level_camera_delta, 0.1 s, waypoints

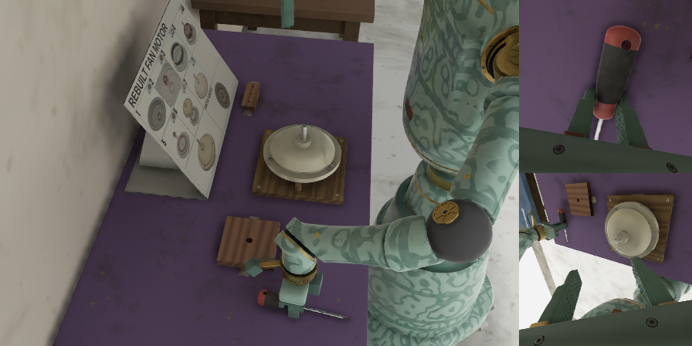R 63 754 1153, 3 80 -60, -4 60 80, 60. L 75 1076 639, 0 100 0, 26 0 97, 24. Base. Camera 1090, 0 73 68, 100 0 0

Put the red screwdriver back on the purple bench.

R500499501501501499500 L500500500500500500476 B500499501
